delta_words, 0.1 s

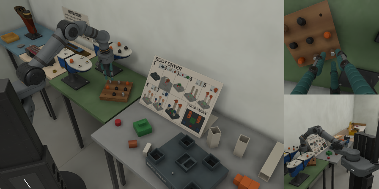R -254 911 1273, 2 100 3, -97 3 -25, 34. Base. Camera 992, -3 65 76, 100 4 0

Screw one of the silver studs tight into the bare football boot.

R left 2 down 7 tipaway 0 B500500500
